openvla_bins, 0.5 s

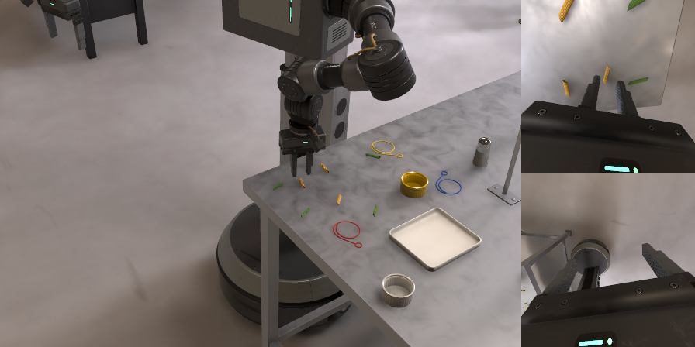R -523 -365 1779, 1 79 61, -78 -37 50, 110. L 106 -9 1722, 1 79 62, -98 13 -15, 28. Base. Camera 1087, -1 -79 -61

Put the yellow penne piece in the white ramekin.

128 128 128 128 128 128 255 129 145 141 128 128 128 64 128 128 128
